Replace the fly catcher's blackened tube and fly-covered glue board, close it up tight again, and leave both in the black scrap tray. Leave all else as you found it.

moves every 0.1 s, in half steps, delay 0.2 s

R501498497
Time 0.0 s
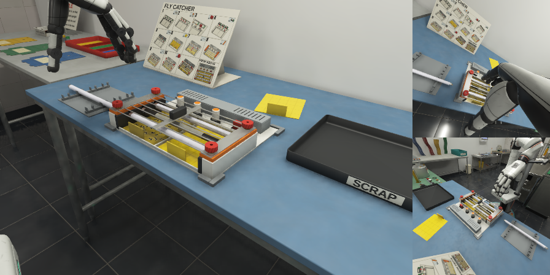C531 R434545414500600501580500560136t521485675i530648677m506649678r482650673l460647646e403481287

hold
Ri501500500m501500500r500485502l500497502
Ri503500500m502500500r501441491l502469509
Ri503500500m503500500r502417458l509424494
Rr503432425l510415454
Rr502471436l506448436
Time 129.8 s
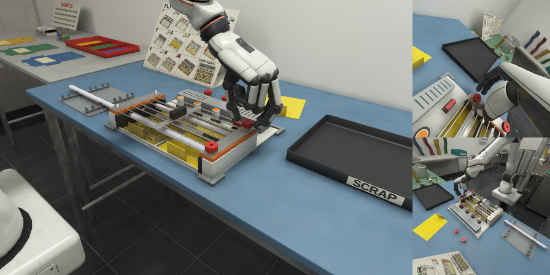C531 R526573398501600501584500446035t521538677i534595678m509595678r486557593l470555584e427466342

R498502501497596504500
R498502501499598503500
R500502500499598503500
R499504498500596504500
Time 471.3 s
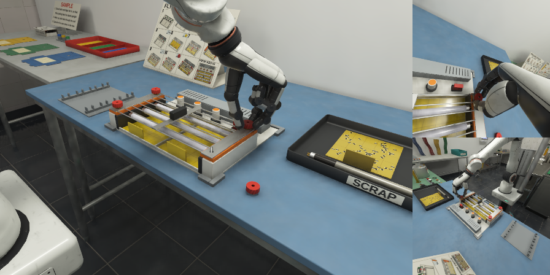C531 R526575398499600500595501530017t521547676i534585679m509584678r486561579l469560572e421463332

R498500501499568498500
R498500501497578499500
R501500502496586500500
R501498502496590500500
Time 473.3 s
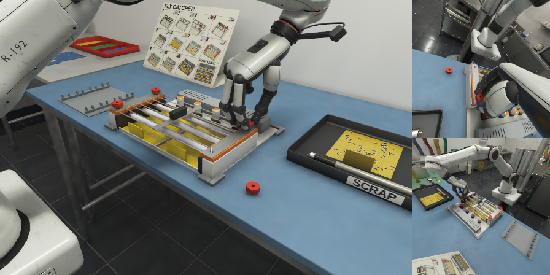C531 R527575398501600499406501465015t515548675i535581677m509587678r486561579l469560572e469498361

hold
Rt513522493i497491497
Rt510515496i498494498m500490496
Rt503504499i499498499m500497499
Rt500499500i500501500m500501500
Rt500499500i500502500m500501500
Rt501498500i500502500m500502500
Rt501498500i500502500m500502500
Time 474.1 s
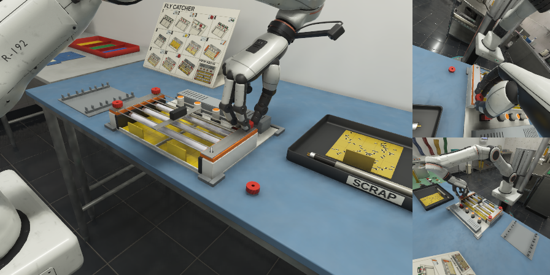C531 R527575398501600499411500455018t517546676i534583678m508587678r486561579l469560572e468498362

R499496498500498500500t502494500i500508500m500506500r500499502l500499502
R499486498500486500500t502490500i500514500m500512500r500499505l501497504
R499474498500474500500t503493500i499511500m500509499r500498505l501497508
R497458495500456500500i499505500m500503499r500498509l501499504
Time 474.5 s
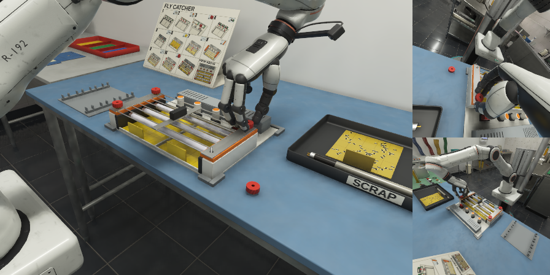C531 R527575398501600499411500455025t518543676i534587678m508590678r486560580l469560573e468498362

R498450483500440500500r500499506l500500502
R495454466500430500500i500499500r500501505l500500502
R496468447500426500500r500500503
R495482432498432501500r500500503l500500502
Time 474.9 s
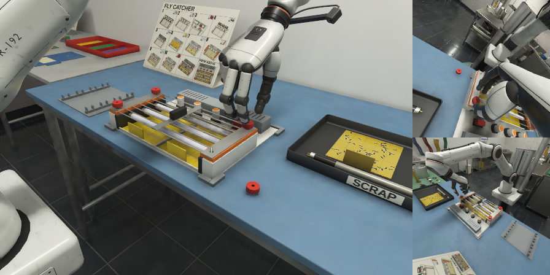C531 R527567397501600500429501429041t521536676i534598678m508598677r486557589l469557579e463494363

R495492421497434499500r500499502l501500502
R495496416497434499500r500499502l501500502
R493498413498432501500
R494504419498432501500l500499502
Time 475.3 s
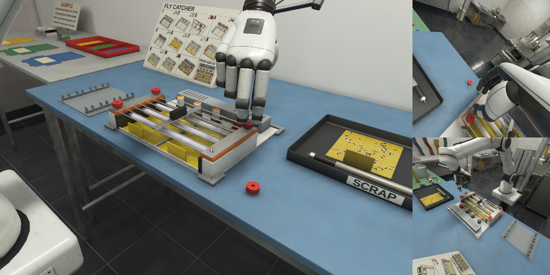C531 R526563383501600501475501403041t521536676i534597678m508598677r486558593l469557582e449478354

R496512427497432499500
R495522441497432499500l501499501
R494532453499432498500
R497540470499438498500
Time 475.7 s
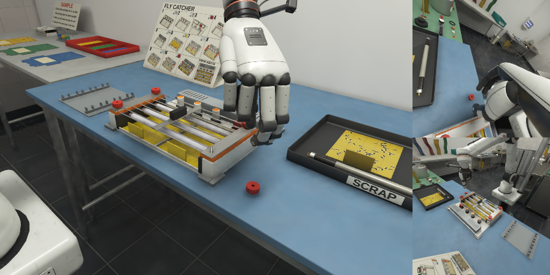C531 R526565366499600501527501404041t521536676i534597678m508598677r486557594l469556584e432467340

R497544481499446498500
R498534492501462497500
R497522495501476497500
R497510499
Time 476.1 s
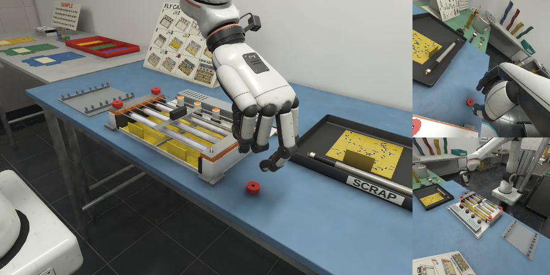C531 R525573359498600500568501427040t521536676i534597678m508598677r486557594l470555584e421463331

hold
R500500500499500498500
hold
hold
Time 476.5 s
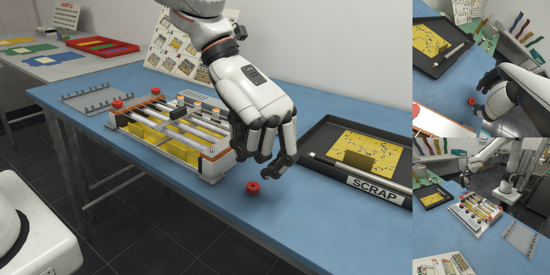C531 R525576359499600500575501434040t521536676i534597678m508598677r486557594l470555584e419463330

R499500498
R499510498
R499524498
R501538497502498499500
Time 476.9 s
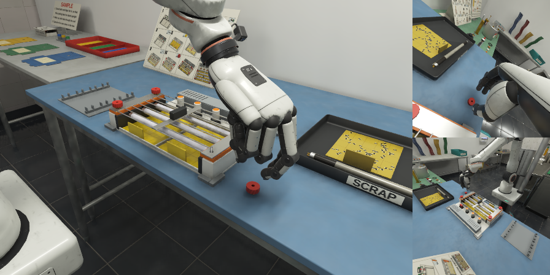C531 R525577359500600500576500434040t521536676i534597678m508598677r486557594l470555584e419463330

R501542497
R499538498
R499530498
R499522498
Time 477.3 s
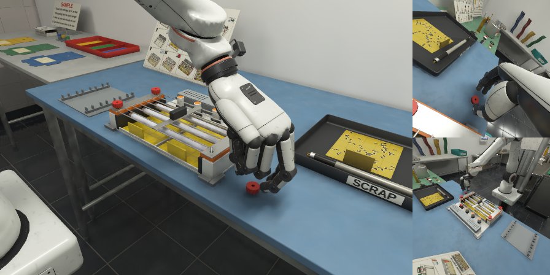C531 R525585359500600500576500435040t521536676i534597678m508598677r486557594l470555584e423463332

R499518498
R499510498
hold
R500498500
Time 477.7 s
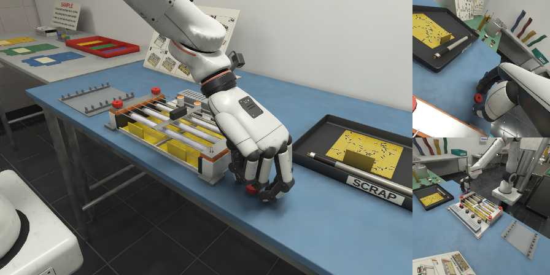C531 R525590358500600500576500435040t521536676i534597678m508598677r486557594l470555584e426464333

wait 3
Rt500504500i500495500m501496500
Rt500510500i500490500m501490500
Rt500510500i500489500m500489500
Rt500509500i500489500m500489500
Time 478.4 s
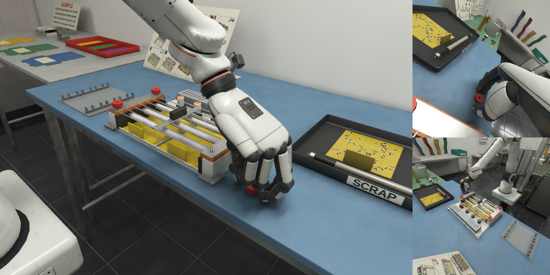C531 R525590358500600500576500435036t521538676i534594678m509595677r486557594l470555584e426464333

Rt500507500i500495500m500496500
Rt501501499i499499499m500500499
Rt502509497i499497498m499498498r500501497l500500497
Rt502515495i498493497m499494497r500500496l501500496
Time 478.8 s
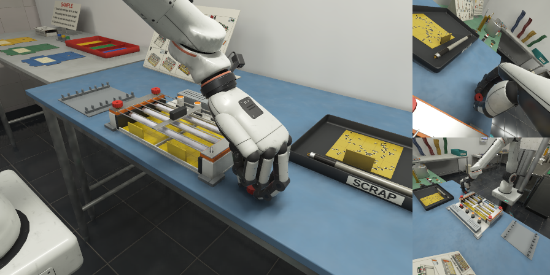C531 R525590358500600500576500435020t521544677i534586679m509586678r486557594l470555584e426464333

Rt502517495i499491497m500493497r500500496
Ri498490497m500492497r500500496l501501496
Rr500500496
Rr500500496l500501497
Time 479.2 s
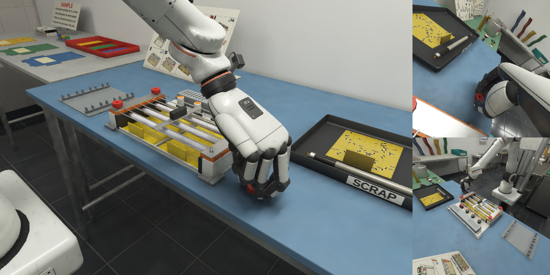C531 R525590358500600500576500435019t521546676i534586678m509586677r486557590l470556581e426464333

Rt501516495r499501496l500501497
R499492498
R499482498r500501496l500501497
R500466500500488500500
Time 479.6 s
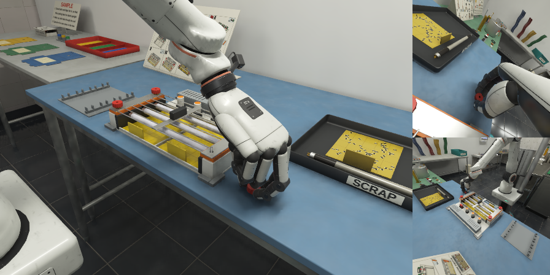C531 R525590358500600500576500435018t521546676i533586678m509585677r486557585l470557576e426464333

R500448500500466500500r500501497l500501498
R497436499500452500500
R497434499501446502500r499502498l500501499
R497444499501448502500
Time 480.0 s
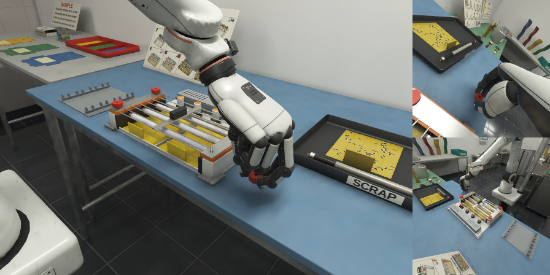C531 R526581359500600500586500449018t521546676i533586678m509585677r486558581l469559573e420463330

R496456500503450501500
R493468504502454499500r500502499
R493476504502460499500
R493482504503464501500
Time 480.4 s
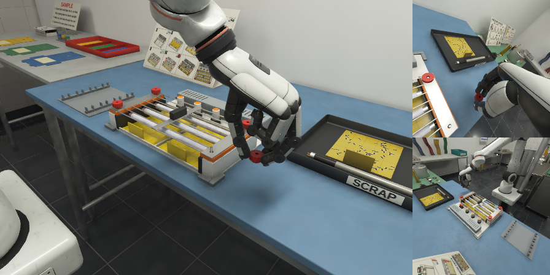C531 R525570359500600500599500486018t521546676i533586678m509585677r486560580l469559573e407462322

R493488504503468501500
R491490505501470502500
R491492505501472502500
R493492504503472501500
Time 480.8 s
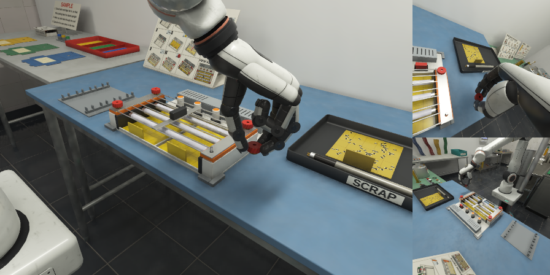C531 R523567360500600500599500513018t521546676i533586678m509585677r486561579l469559572e402462321

R493494504503472501500
R493494504503472501500
R491496505503472501500
R491496505501470502500
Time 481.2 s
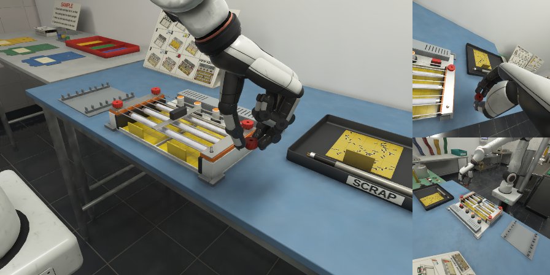C531 R522565361500600500594500534018t521546676i533586678m509585677r486561579l469559572e400462321

R492496507501468502500
R490494508503466501500
R488494507503462501500
R488496507501458502500
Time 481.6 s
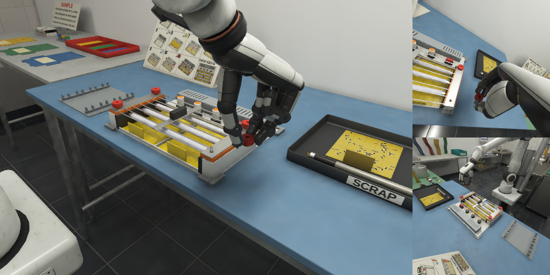C531 R520564362500600499583500555018t521546676i533586678m509585677r486561579l469559572e401462321

R487498509501452502500
R483498511502446504500t500516495i499490497
R482498512502440504500
R479500512502434504500
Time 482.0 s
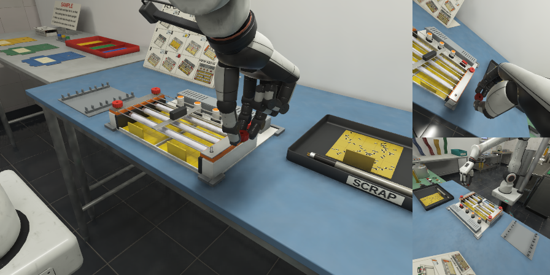C531 R517563364501600499560500580018t521546676i533586678m509585677r486561579l469559572e405462322

R477502513502430504500
R476502515500424504500
R475502516500418504500
R475504516500416504500
